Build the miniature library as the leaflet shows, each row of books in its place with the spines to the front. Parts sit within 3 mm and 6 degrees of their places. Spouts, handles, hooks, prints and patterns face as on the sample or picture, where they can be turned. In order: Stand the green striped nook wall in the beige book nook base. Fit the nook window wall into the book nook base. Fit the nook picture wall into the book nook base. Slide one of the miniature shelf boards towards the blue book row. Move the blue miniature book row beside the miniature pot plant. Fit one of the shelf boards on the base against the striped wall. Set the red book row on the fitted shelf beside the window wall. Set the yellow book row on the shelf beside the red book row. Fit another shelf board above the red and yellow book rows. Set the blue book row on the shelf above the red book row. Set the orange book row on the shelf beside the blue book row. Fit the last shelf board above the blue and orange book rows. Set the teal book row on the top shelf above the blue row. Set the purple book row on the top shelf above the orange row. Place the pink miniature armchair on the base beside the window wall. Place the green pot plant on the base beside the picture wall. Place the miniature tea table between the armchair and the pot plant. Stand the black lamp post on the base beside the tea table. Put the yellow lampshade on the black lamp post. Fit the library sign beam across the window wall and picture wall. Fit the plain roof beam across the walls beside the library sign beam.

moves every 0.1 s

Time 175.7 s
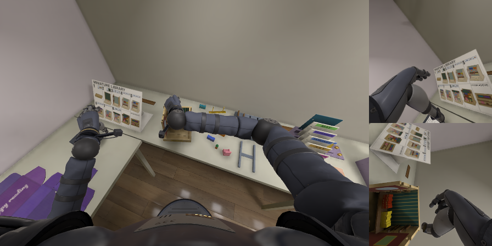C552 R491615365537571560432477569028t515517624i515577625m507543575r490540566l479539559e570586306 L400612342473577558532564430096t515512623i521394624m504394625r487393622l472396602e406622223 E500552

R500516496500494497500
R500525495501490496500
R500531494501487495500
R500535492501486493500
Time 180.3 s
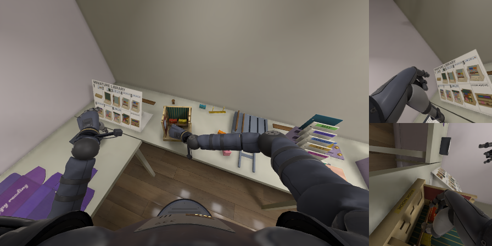C552 R488660361505556583400500506028t515517624i515577625m507543575r490540566l479539559e577594299 L400612342473577558532564430075t515512623i516395624m505449599r488447606l475436607e406622223 E500552

Lr502513462l504526456
Lm500502493r501501488
Lm500500495r500500498
Lr500499497l501500498
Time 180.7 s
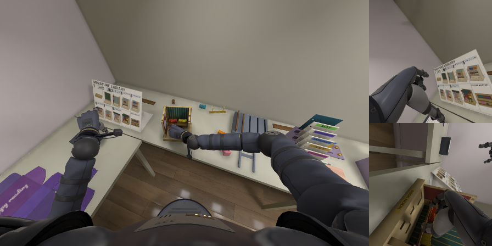C552 R488660361505556583400500506028t515517624i515577625m507543575r490540566l479539559e577594300 L400612342473577558532564430072t515512623i515395624m506457577r490460570l479462563e406622223 E500552

R500498495499501501500 Ll500499497
R501496487498504502500 Lr500500498l500499497
R502492476497508505500 Lr500500499
R504487465496511507500e511507490
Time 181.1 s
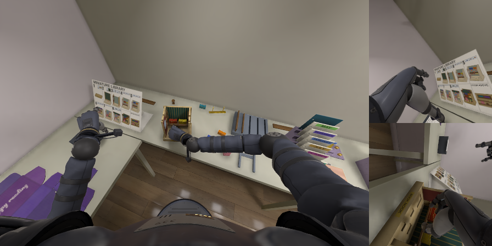C552 R488658355507558581401496512028t515517624i515577625m507543575r490540566l479539559e579596298 L400612342473577558532564430072t515512623i515395624m506456575r490460567l479461560e406622223 E500552

R507482459495514509500
R511480458495515509500
R517478461496515510500
R524475466497515510500e521509481
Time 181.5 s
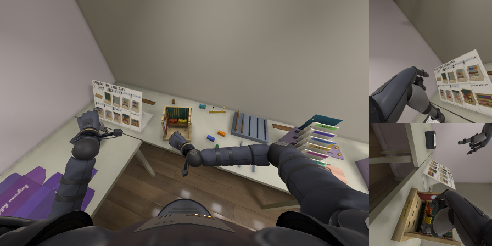C552 R493650338515565574407484533028t515517624i515577625m507543575r490540566l479539559e587601291 L400612342473577558532564430072t515512623i515395624m506456575r490459566l479461560e406622223 E500552

R531474474497516510500e524503482
R536474483497516510500e527499482
R540474493498515510500e530495482
R543475501499515511500e531491483
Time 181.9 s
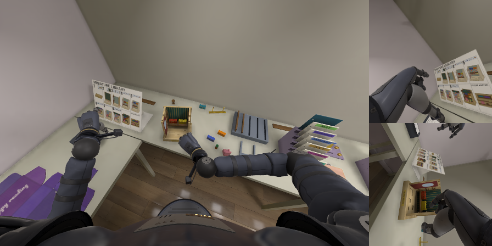C552 R508639329520571567420473553028t515517624i515577625m507543575r490540566l479539559e598600283 L400612342473577558532564430072t515512623i515395624m506456575r490459566l479461560e406622223 E500552

R543476508500516511500e530488484
R543478513500516511500e527486485
R543479517501515510500e526484485
R542479519501515510500e524484486
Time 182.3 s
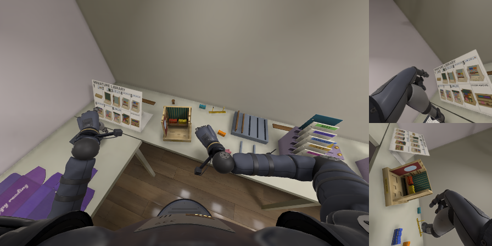C552 R527629334523575562440461570028t515517624i515577625m507543575r490540566l479539559e611594276 L400612342473577558532564430072t515512623i515395624m506456575r490459566l479461560e406622223 E500552

R542479518502515510500e522484486
R543479517503515511500e521483485
R543479516503516510500e519483486
R543479514504516510500e517484486
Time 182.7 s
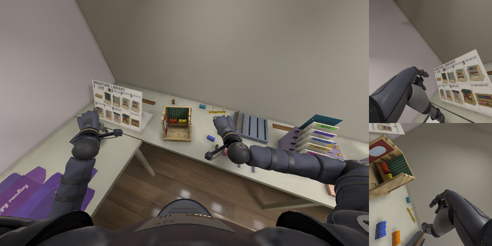C552 R546620341525577559464451579028t515517624i515577625m507543575r490540566l479539559e620587269 L400612342473577558532564430072t515512623i515395624m506456575r490459566l479461560e406622223 E500552

R543479513505515510500e517482486
R544478512505515510500
R544477510505515509500
R543477508506515509500
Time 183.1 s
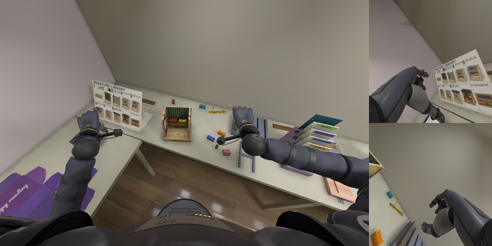C552 R564611346526577559491441580028t515517624i515577625m507543575r490540566l479539559e627579263 L400612342473577558532564430072t515512623i515395624m506456575r490459566l479461560e406622223 E500552

R543477506506515509500
R544477505507516508500
R544476503507516507500
R543476501508515507500
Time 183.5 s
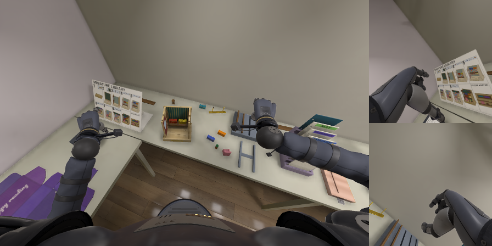C552 R584600348530574560517434573028t515517624i515577625m507543575r490540566l479539559e632572256 L400612342473577558532564430072t515512623i515395624m506456575r490459566l479461560e406622223 E500552

R539477500508514506500
R532482499506512505500
R523487499504509504500
R513492499503505502500
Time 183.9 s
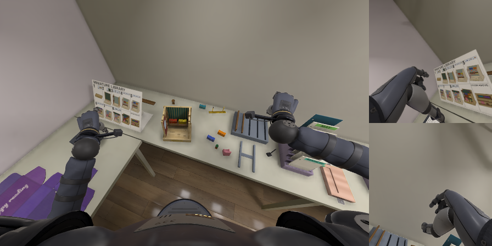C552 R598592348535571561534430563028t515517624i515577625m507543575r490540566l479539559e635566251 L400612342473577558532564430072t515512623i515395624m506456575r490459566l479461560e406622223 E500552

R506496499
R502498500501501500500
hold
hold
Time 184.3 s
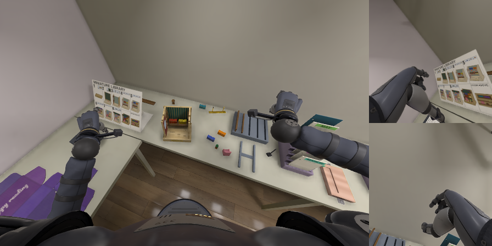C552 R600591348536570561536429560028t515517624i515577625m507543575r490540566l479539559e635566251 L400612342473577558532564430072t515512623i515395624m506456575r490459566l479461560e406622223 E500552

hold
hold
B504500494
B514500480
R501501501 L501500502 B526499462
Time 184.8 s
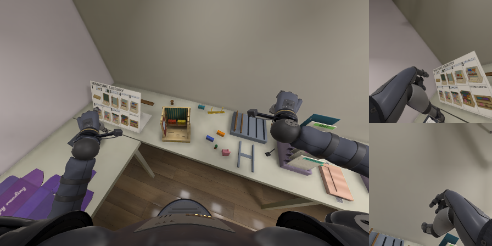C552 R600590349536570562536429560028t515517624i515577625m507543575r490540566l479539559e635566253 L400611342473576559532565431072t515512623i515395624m506456575r490459566l479461560e406622225 E500552

R502503503499500500500 B535498447
L503502506 B542498438
B545497435
B544497436
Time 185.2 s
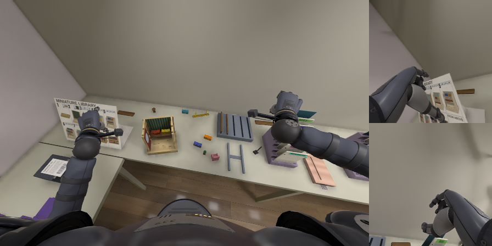C552 R600591348536571561536429561028t515517624i515577625m507543575r490540566l479539559e635565250 L401612342473577558532564430072t515512623i515395624m506456575r490459566l479461560e407622223 E500552

B539498443
B530499458
B519499472
hold
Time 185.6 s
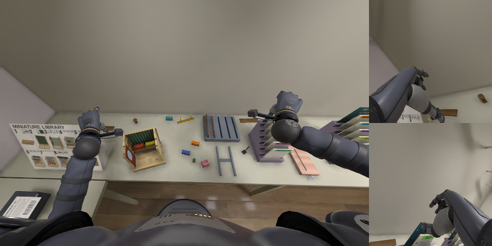C553 R600592347536571561536429561028t515517624i515577625m507543575r490540566l479539559e635565249 L400612341473577558532564430072t515512623i515395624m506456575r490459566l479461560e406622223 E500552

R498497497 L498498495
hold
R499499499
hold
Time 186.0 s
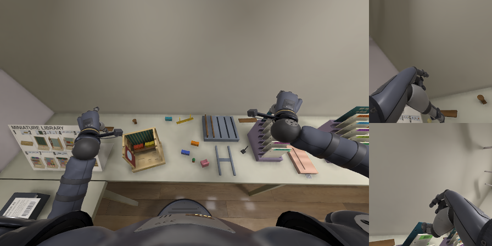C552 R600591348536570561536429561028t515517624i515577625m507543575r490540566l479539559e635566252 L400612342473577558532564431072t515512623i515395624m506456575r490459566l479461560e406622224 E500552

hold
hold
hold
hold
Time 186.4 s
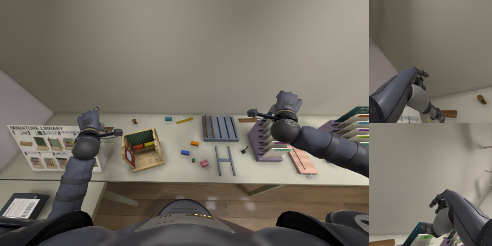C552 R599591348536571561536429561028t515517624i515577625m507543575r490540566l479539559e635566251 L400612342473577558532564430072t515512623i515395624m506456575r490459566l479461560e406622224 E500552

hold
hold
hold
hold
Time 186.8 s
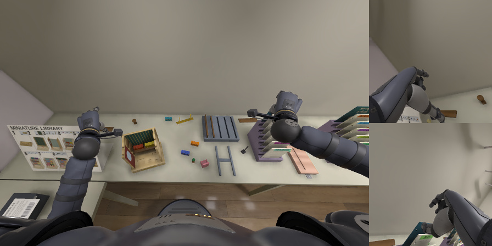C552 R599591348536571561536429561028t515517624i515577625m507543575r490540566l479539559e635566251 L400612342473577558532564430072t515512623i515395624m506456575r490459566l479461560e406622223 E500552

hold
hold
hold
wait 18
L499500501t500499500i500502501
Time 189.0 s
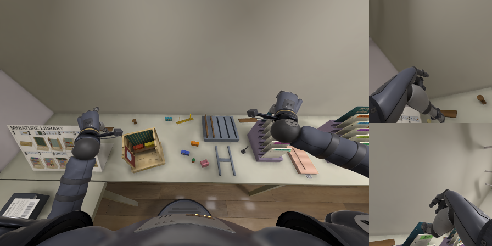C552 R599591348536571561536429561028t515517624i515577625m507543575r490540566l479539559e635566251 L400612342473577558532564430072t515512623i515395624m506456575r490459566l479461560e406622223 E500552

L494503507497500502500t500491502i500515502
L488507515494501505500t500488501i500517499
L482513525490502508500t500486499i500513496
L476518533487502510500t500489495i500510486
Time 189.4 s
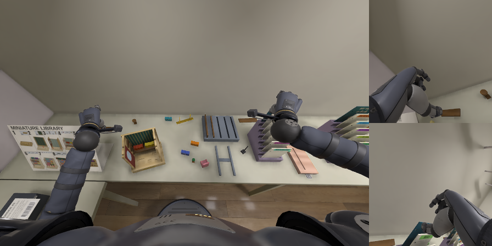C552 R599591348536571561536429561028t515517624i515577625m507543575r490540566l479539559e635566251 L394616349467580550525559423048t515498624i515413622m506456575r490459566l479461560e401620230 E500552

L473522536485502511500t500489489i501510484
L474525536485503512500t500489484i500503492
L476529534485503513500t500495491i501502495
L479533532485503513500t500496493i500501498
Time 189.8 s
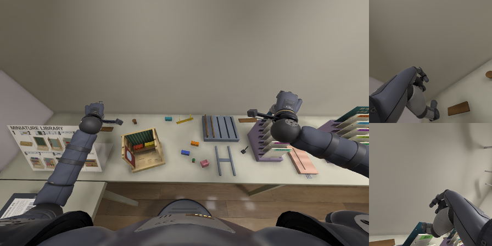C552 R599591348536571561536429561028t515517624i515577625m507543575r490540566l479539559e635566251 L384626362455582535515545412033t516486610i516420610m506456575r490459566l479461560e394614247 E500552

L483538528485502512500t500497500i501505498m500500499r500500499l500500499
L486542523485502512500t500498498i500501500r500501500
L487546518486503513500
L485547514486503513500
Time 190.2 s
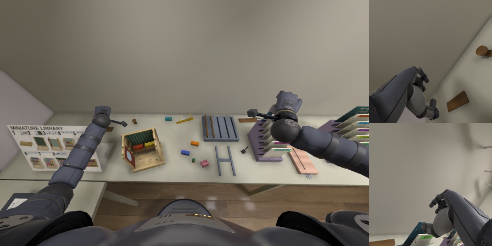C552 R599591348536571561536429561028t515517624i515577625m507543575r490540566l479539559e635566251 L375646372439578516504524403029t516484607i516423608m506456574r490460566l478461559e396612260 E500552

L482547509486503513500m500500501
L478544506487503513500i500499499r500499500
L478538504488503511500
L481529502490502509500
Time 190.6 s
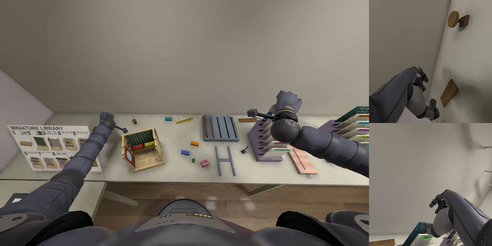C552 R599591348536571561536429561028t515517624i515577625m507543575r490540566l479539559e635566251 L365663374427568504498504400030t516484607i516422607m506456575r490460566l478461559e401610270 E500552

L488519500494502506500
L493510499497501504500
L497503500
L500501500
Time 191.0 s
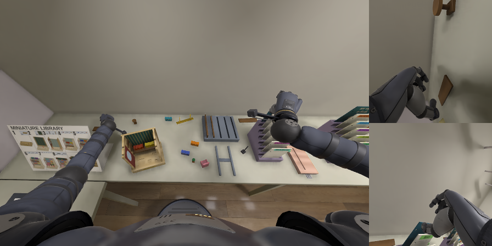C552 R599591348536571561536429561028t515517624i515577625m507543575r490540566l479539559e635566251 L362667374423564502497500400030t516484607i516422607m506456575r490460566l478461559e403609274 E500552

hold
hold
L499507499
L498514499
L499519500
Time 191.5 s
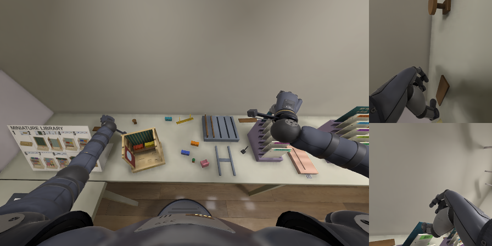C552 R599591348536571561536429561028t515517624i515577625m507543575r490540566l479539559e635566251 L362670374423564502497500400030t516484607i516422607m506456575r490460566l478461559e404610275 E500552

L499520500500499499500
L500518500
L500514500
L501508500
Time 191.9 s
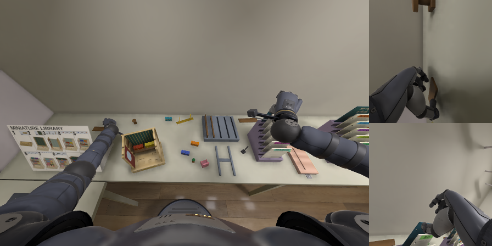C552 R599591348536571561536429561028t515517624i515577625m507543575r490540566l479539559e635566251 L361678374424565502498500400030t516484607i516422607m506456575r490460566l478461559e409609279 E500552

hold
hold
Lt501495499i500504500
Lt501494499i500505500
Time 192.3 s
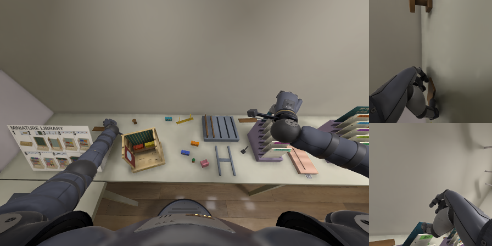C552 R599591348536571561536429561028t515517624i515577625m507543575r490540566l479539559e635566251 L362678374424565502498500400027t515482607i516424607m506456575r490460566l478461559e409609279 E500552

hold
Lt501497500i500505500
Li501505500
hold
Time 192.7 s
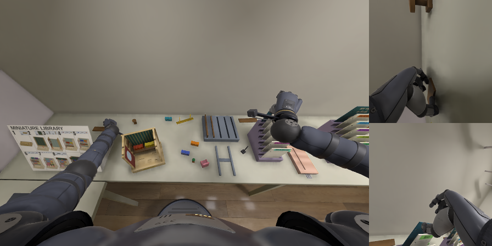C552 R599591348536571561536429561028t515517624i515577625m507543575r490540566l479539559e635566251 L362678374424565502498500400021t516478606i517429608m506456575r490460566l478461559e409609279 E500552

Lt500501500i500501500m500500499
Lt500499499i500502499m500500497r500500498l501500499
Lt500496499i500504498r500500497l501499497
Lm500500497
Lt501495499i501505499m500500497r500500497l501500497
Lt501497500i501504500m500500497r500500497l500500498
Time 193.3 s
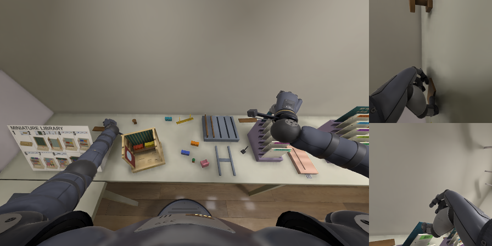C552 R599591348536571561536429561028t515517624i515577625m507543575r490540566l479539559e635566251 L362678374424565502498500400020t516478606i517430607m506456570r490460562l479460556e409609279 E500552

Lt501498499i501503500m500500497r500500497l500500498
Lm500500497r500499497l500499498
Li500503499
L499500500
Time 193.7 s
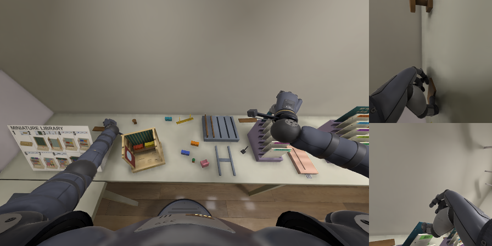C552 R599591348536571561536429561028t515517624i515577625m507543575r490540566l479539559e635566251 L361678374424565502498500400020t517478606i517430608m506456567r490459559l479460553e409609279 E500552

L499494500t500497499i500504499
L500488500t500498499i500503499
L500488500
L500491500t500498499i501504499
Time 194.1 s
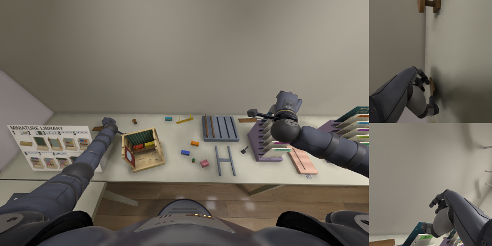C552 R600591348536571561536429561028t515517624i515577625m507543575r490540566l479539559e635566251 L362674374424565502498500400019t517477606i517430608m506456567r490459559l479459553e407610277 E500552

L500495500
hold
hold
hold
L502490499500497501500
